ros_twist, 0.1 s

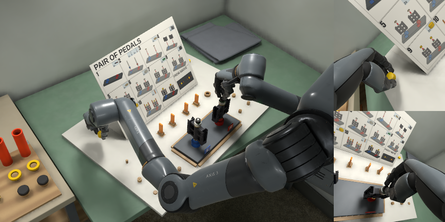R 446 -114 166, 0 1 -100, 91 -43 0, 2, tips 14 38 121, 24 56 123, 6 57 123, -13 41 61. L 701 235 79, -1 1 -100, -95 30 1, 17, tips 16 -29 124, 25 -62 125, 6 -62 125, -14 -43 56. Base. Camera -34 740 1045, 46 -54 -71, -75 -66 0

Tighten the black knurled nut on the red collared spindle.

right_twist: {linear: {x: 0.000, y: 0.000, z: 0.000}, angular: {x: 0.00, y: 0.00, z: 0.00}}
right_gripper: {position: 0.025}
right_thumb: {thumb_x: 0.000, thumb_y: -0.016, thumb_z: 0.012}
right_index: {index_x: 0.003, index_y: 0.016, index_z: 0.004}
right_middle: {middle_x: 0.000, middle_y: 0.000, middle_z: 0.000}
right_ring: {ring_x: 0.001, ring_y: -0.009, ring_z: 0.018}
left_twist: {linear: {x: 0.000, y: 0.000, z: 0.000}, angular: {x: 0.00, y: 0.00, z: 0.00}}
left_gripper: {position: 0.002}
left_thumb: {thumb_x: 0.000, thumb_y: 0.000, thumb_z: 0.000}
left_index: {index_x: 0.000, index_y: 0.000, index_z: 0.000}
left_middle: {middle_x: 0.000, middle_y: 0.000, middle_z: 0.000}
left_ring: {ring_x: 0.000, ring_y: 0.000, ring_z: 0.000}
cmd_vel: {linear: {x: 0.000, y: 0.000}, angular: {z: 0.00}}
